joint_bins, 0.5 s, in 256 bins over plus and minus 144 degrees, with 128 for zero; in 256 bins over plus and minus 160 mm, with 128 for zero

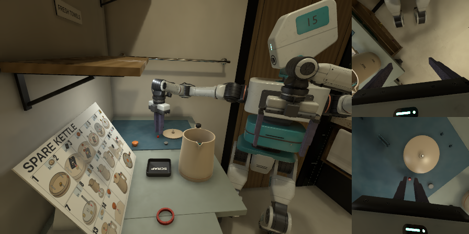R joints 120 107 -105 102 85 -105 18, 279 -583 848, 0 1 -100, 38 92 1, 25. L joints 109 3 -84 75 -73 101 -106, 439 -37 981, 0 0 -100, 0 100 0, 128. Torso joints 245. Base. Camera 1043 -163 1261, -86 -36 -35, -40 91 5

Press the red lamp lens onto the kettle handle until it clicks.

128 129 127 128 128 129 127 49 128 128 128 128 128 128 128 255 128 128 128 128
